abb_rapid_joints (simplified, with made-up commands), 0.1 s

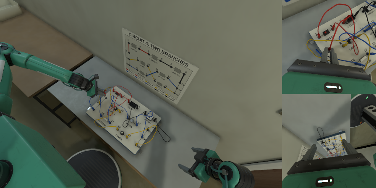R joints 128 86 -120 110 -62 82 123, 475 -427 255, 8 45 -89, -99 17 0, 90. L joints 92 62 -113 126 -124 41 -144, 531 200 92, 44 -39 -81, -67 -74 -1, 10. Torso joints 597. Base. Camera 262 -276 898, 45 28 -84, 61 -79 6
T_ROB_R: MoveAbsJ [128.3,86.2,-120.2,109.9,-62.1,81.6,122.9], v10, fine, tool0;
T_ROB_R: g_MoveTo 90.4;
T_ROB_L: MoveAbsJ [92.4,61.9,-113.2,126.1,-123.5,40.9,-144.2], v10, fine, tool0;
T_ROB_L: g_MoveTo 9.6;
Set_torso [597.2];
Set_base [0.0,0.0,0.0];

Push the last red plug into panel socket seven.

T_ROB_L: MoveAbsJ [92.5,61.9,-113.2,126.0,-123.3,41.0,-144.2], v10, fine, tool0;
T_ROB_L: g_MoveTo 0.0;
